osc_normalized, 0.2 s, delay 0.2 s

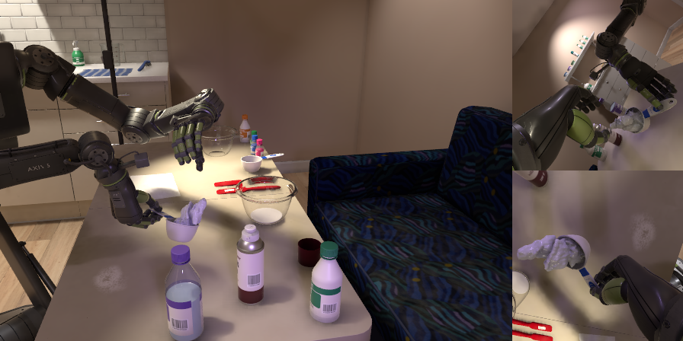R 518 188 830, -8 86 -50, 25 -47 -84, 0, tips 16 41 124, 20 56 125, 4 52 125, -12 48 122, -28 51 109. L 577 255 947, 50 -44 -75, -8 84 -54, 50, tips 15 -14 124, 21 -79 125, 4 -79 125, -12 -80 122, -27 -81 109. Camera 1226 -417 1292, -53 76 -37, 82 57 0

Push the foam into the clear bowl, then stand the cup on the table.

[-0.005, 0.001, 0.005, -0.027, -0.014, 0.032, 1.00, 0.000, 0.000, 0.000, 0.000, 0.000, 0.000, 0.000, 0.000, 0.000, 0.000, -0.006, -0.006, 0.000, 0.000, 0.000, 0.010, -0.025, -0.041, 0.000, 0.000, 0.000, -0.04, 0.000, 0.000, 0.000, 0.000, 0.000, 0.000, 0.000, 0.000, 0.000, 0.000, 0.000, 0.000, 0.000, 0.000, 0.000]
